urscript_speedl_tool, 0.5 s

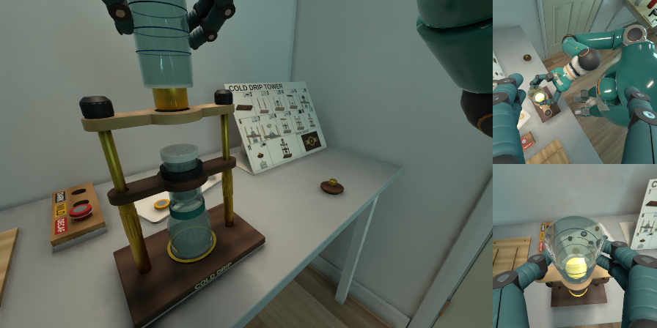R -90 -50 257, -49 59 64, 79 -1 61, 52, tips 0 -35 145, 12 34 147, -12 35 147. L -125 -329 165, 69 72 -6, 9 -17 -98, 126, tips 0 75 145, 12 -74 147, -12 -74 147. Base. Head -9 24. Camera 1052, 0 41 91, 100 0 0

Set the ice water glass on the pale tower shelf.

speedl(in_tool([-0.041, 0.000, 0.031, 0.00, 0.00, 0.00]), a=5) # right
rq_move(180) # right
set_thumb([0.000, 0.000, 0.000]) # right
set_index([0.000, 0.000, 0.000]) # right
set_middle([0.000, 0.000, 0.000]) # right
speedl(in_tool([0.000, 0.000, 0.000, 0.00, 0.00, 0.00]), a=5) # left
rq_move(0) # left
set_thumb([0.000, 0.000, 0.000]) # left
set_index([0.000, 0.000, 0.000]) # left
set_middle([0.000, 0.000, 0.000]) # left
set_base([0.000, 0.000, 0.000])
set_head([0.00, 0.00])
